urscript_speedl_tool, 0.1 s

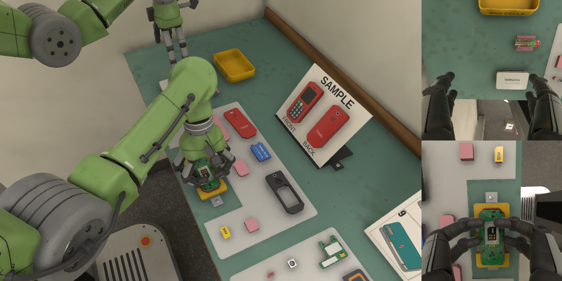R -17 582 350, 9 98 -18, -91 0 -41, 13, tips 18 -18 128, 18 11 126, -18 26 131, -18 -26 131. L -122 499 727, 0 100 0, 41 0 -91, 126, tips 18 74 147, 18 -74 147, -18 -74 147, -18 74 147. Base. Camera 605, -1 79 62, 100 1 0

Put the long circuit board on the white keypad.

speedl(in_tool([-0.003, 0.001, 0.003, 0.00, 0.00, 0.00]), a=5) # right
rq_move(230) # right
set_thumb([0.000, 0.000, 0.000]) # right
set_index([0.000, 0.000, 0.000]) # right
set_middle([0.000, 0.000, 0.000]) # right
set_ring([0.000, 0.000, 0.000]) # right
speedl(in_tool([0.000, 0.000, 0.000, 0.00, 0.00, 0.00]), a=5) # left
rq_move(0) # left
set_thumb([0.000, 0.000, 0.000]) # left
set_index([0.000, 0.000, 0.000]) # left
set_middle([0.000, 0.000, 0.000]) # left
set_ring([0.000, 0.000, 0.000]) # left
set_base([0.000, 0.000, 0.00])
